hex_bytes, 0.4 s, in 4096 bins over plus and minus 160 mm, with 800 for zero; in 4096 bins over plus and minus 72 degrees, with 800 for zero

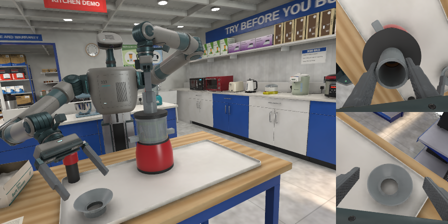R -264 294 519, 67 64 -37, -48 0 -88, 128. L -83 88 785, 0 100 0, 10 0 -100, 55. Camera 390, -1 19 98, 100 7 0

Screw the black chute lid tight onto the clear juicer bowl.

8007FF80080080080000080280480D8047FBBBBA66
